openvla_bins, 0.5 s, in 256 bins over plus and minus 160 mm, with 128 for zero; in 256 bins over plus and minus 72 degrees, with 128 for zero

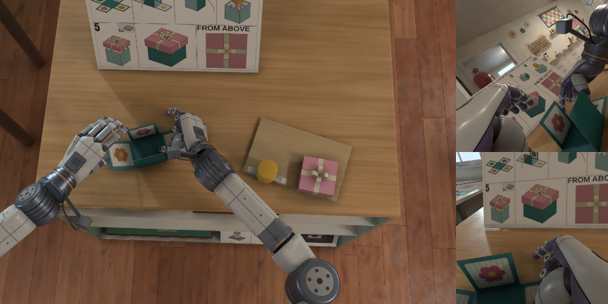R -154 -54 1354, -67 4 74, 16 -97 19, 55, tips 17 -1 124, 15 95 126, 6 44 74, -10 40 66, -21 39 60. L -267 -16 1264, 39 -31 87, -48 74 47, 83, tips 13 3 124, 21 -96 126, 4 -96 126, -13 -96 121, -28 -96 106. Base. Camera 2023, 1 -28 -96

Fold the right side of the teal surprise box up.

128 128 128 128 128 128 152 127 128 128 128 128 128 128 128 128 128 128 128 128 128 128 105 146 150 130 133 128 215 124 132 128 128 128 128 128 128 128 128 128 128 128 128 128 128 128 128
